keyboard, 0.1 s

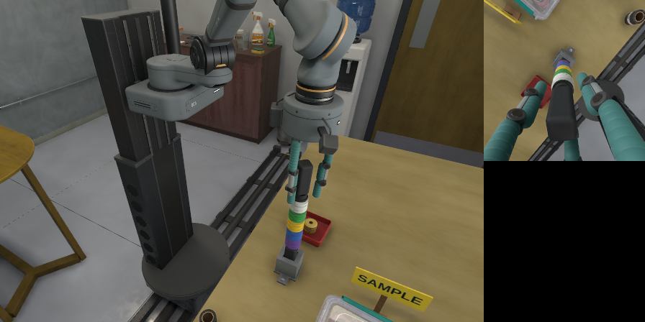R 123 382 456, 0 100 -1, -65 0 -76, 52. Camera 654, 0 57 82, 100 0 0

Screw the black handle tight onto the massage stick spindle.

> r8 z40
